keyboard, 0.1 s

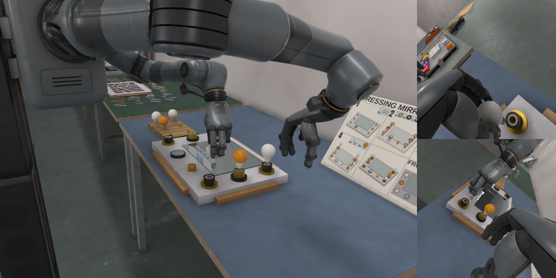R 208 296 666, -1 100 -1, -42 0 91, 51, tips 16 13 124, 27 81 125, 6 80 125, -13 40 67. L 20 359 848, -1 100 6, -23 -6 97, 37, tips 17 -19 123, 26 -73 125, 6 -72 124, -13 -42 57. Base. Camera 507, 0 36 93, 100 -1 0

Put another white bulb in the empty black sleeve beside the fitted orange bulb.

L> a3 f4 s1 x15
